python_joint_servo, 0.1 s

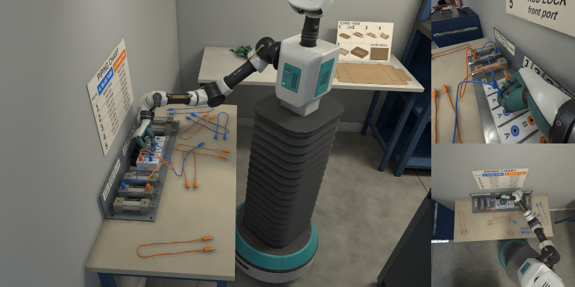R joints 35 29 70 63 -75 0, 588 -319 934, -6 61 -79, 100 6 -3, 1, tips 14 36 123, 16 58 125, 6 46 62, -10 43 56, -22 42 51. Torso joints 399. Base. Camera 1138 718 1864, -53 -59 -61, -75 66 2
arm.servo_j([0.604, 0.498, 1.217, 1.103, -1.306, 0.005])
arm.gripper.move(0.001)
arm.move_thumb(0.014, 0.036, 0.123)
arm.move_index(0.016, 0.058, 0.125)
arm.move_middle(0.006, 0.046, 0.062)
arm.move_ring(-0.010, 0.043, 0.056)
arm.move_little(-0.022, 0.042, 0.051)
torso.move(0.399)
base.move(0.000, 0.000, 0.000)

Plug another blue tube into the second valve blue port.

arm.servo_j([0.603, 0.498, 1.220, 1.102, -1.305, 0.006])
arm.gripper.move(0.000)
arm.move_thumb(0.016, 0.060, 0.113)
arm.move_index(0.021, 0.034, 0.114)
arm.move_middle(0.006, 0.045, 0.063)
arm.move_little(-0.021, 0.042, 0.051)
